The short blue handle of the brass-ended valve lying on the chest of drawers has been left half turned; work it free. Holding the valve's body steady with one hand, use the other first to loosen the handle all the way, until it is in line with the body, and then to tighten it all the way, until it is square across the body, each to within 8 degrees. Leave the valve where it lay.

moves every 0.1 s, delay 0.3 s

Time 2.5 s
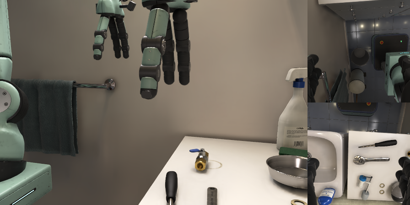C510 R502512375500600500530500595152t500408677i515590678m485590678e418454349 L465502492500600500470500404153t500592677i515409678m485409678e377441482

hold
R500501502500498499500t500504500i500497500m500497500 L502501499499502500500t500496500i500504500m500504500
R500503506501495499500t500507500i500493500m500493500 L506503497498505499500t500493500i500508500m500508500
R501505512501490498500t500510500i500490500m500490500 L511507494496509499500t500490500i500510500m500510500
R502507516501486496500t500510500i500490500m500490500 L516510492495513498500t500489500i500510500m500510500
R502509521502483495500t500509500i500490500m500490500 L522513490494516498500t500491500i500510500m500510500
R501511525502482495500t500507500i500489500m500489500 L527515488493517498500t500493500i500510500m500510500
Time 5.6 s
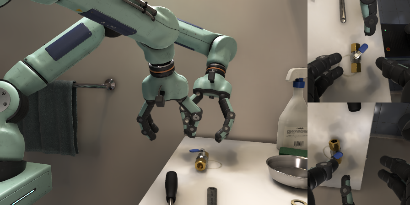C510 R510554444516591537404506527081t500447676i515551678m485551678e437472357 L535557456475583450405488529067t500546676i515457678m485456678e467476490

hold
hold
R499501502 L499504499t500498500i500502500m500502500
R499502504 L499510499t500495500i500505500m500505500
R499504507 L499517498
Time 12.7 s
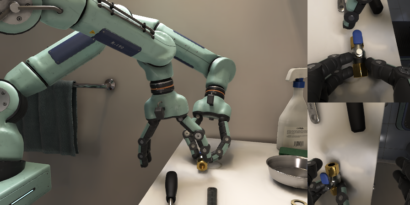C510 R513570439519598502406517531146t500415676i515584678m485584678e438480379 L535573453476583449405491529020t500523676i515480676m485481675e470481491

R506501503
R510501507
R510502512
R507502515
R501503513
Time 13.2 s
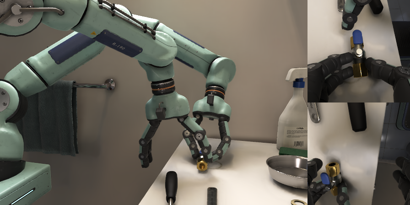C510 R515570440519598502406517531146t500415676i515584678m485584678e439482381 L535573453476583449405491529020t500523676i515480676m485481675e470481491

R497502508
R492502505
R490502505
R488502505500500500500t500503501
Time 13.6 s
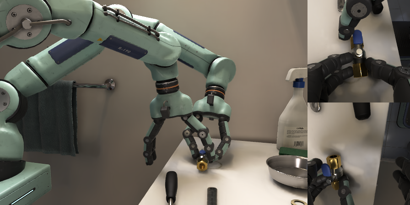C510 R515570445519598502407517531147t500414676i515584678m485584678e439485385 L535573453476583449405491529020t500523676i515480676m485481675e470481491

R488502506t500506502
R488501506t500509503
R488501507t500511504
R488501508t500512504
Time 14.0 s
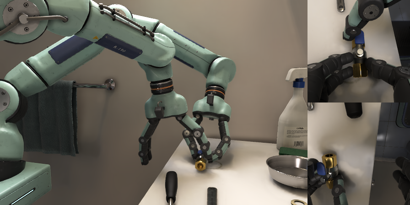C510 R511571446519598502407518532152t500408674i515584678m485584678e437482384 L535573453476583450405491530020t500523676i515481676m485481675e470481491

R489501509t500512504
R491501512t500512504
R493501514t500512504
R495500516t500512504
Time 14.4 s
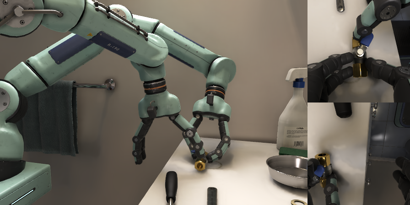C510 R507570448519598502407518532150t500411675i515584678m485584678e435479385 L535573453476583450405491530020t500523676i515481676m485480675e470481491

R498500517t500512503
R500501516t500511503
R502502513
hold
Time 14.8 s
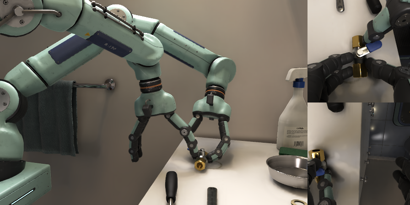C510 R506570452519598502407518533146t500415677i515584678m485584678e434481388 L535573453476583450405491530020t500523676i515481676m485480676e470481491

Rt500506501
R500502507
Rt500504501
hold
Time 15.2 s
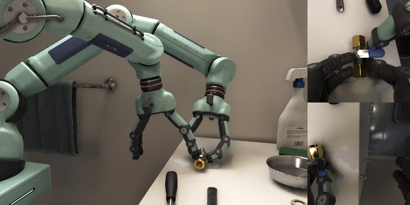C510 R506570454520598501408518535143t500418678i515584678m485584678e434482390 L535573453476583449405491531020t500523676i515481676m485480676e470481491

R498502502t500503501 L498515500t500486496i500509498m500509498
R497502495t500503501 L498505501t500501500i500501500m500501500
R496500491t500503501 L499499500i500499500m500500499
R496495489t500502500 L499498500m500500499
R497491488t500498499 Lt500500499m500499500
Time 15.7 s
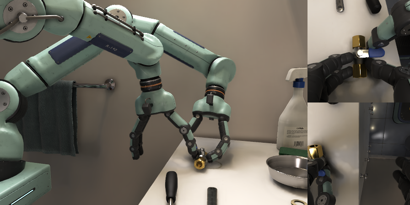C510 R506570454520598502408518534143t500418677i515584678m485584678e434481389 L535573453476583450405491531021t500523676i515481677m485480676e470481491

R497488488t500495499 Li500499500m500499500
R497487488 L501497499t500504500i500495500m500495501
R497485488t500497499 L501492501t500509500i500489500m500489501
R497485489 L501484503t500512501i500486501m500486502
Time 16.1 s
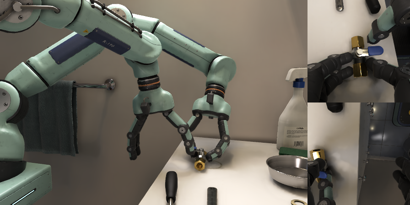C510 R504568450519598502407517531142t500419678i515584678m485584678e433476384 L534572454475583451405489529025t500526676i515479677m485478676e470480490

R497485490 L501477506t500513500i500485501m500485501
R497484492 L501472509t500512501i500487501m500487501
R497484492 L502471510t500508500
R497484492 L503472510i500495500
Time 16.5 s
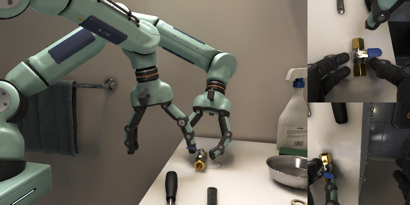C510 R503560444519598502407517531146t500415677i515584678m485584678e431471380 L535566455475583451405489529049t500537676i515466677m485465678e468478490

R498484492 L504473511
R498485493 L503477511
R498487494 L502483509i500499500
R498491495 L502490505
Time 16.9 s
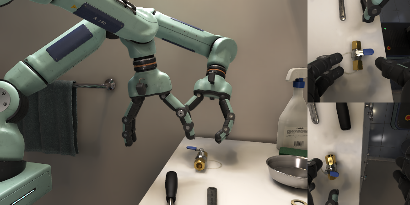C510 R502553441519598502407517531146t500415676i515584678m485584678e428468376 L536553459475583451405489529065t500545676i515457678m485457678e467476490

L501496502
hold
hold
hold
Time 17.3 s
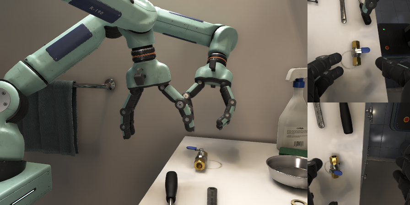C510 R501549439519598502407517531146t500415676i515584678m485584678e427465375 L537548462475583451405489529066t500545676i515457678m485457678e467476490

hold
hold
R499500500
R498499500
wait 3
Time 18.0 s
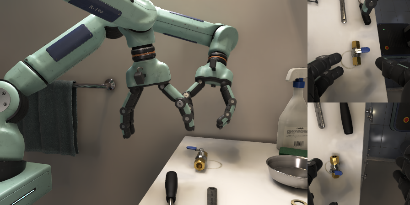C510 R501549439519598502407517531146t500415676i515584678m485584678e427465375 L537548462475583451405489529066t500545676i515457678m485457678e467476490

hold
hold
hold
hold
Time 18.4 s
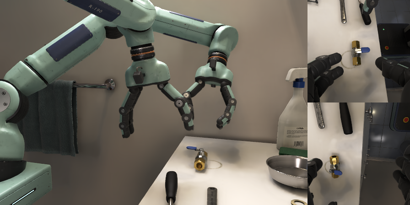C510 R500549439519598502407517531146t500415676i515584678m485584678e427465375 L537548462475583451405489529066t500545676i515457678m485457678e467476490

hold
hold
hold
hold
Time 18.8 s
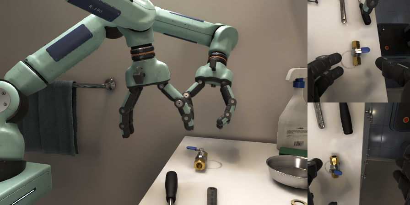C510 R500549439519598502407517531146t500415676i515584678m485584678e427465375 L537548462475583451405489529066t500545676i515457678m485457678e467476490

hold
hold
hold
hold
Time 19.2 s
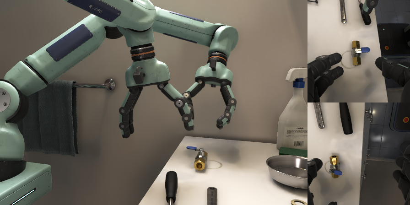C510 R500549439519598502407517531146t500415676i515584678m485584678e427465375 L537548462475583451405489529066t500545676i515457678m485457678e467476490

done
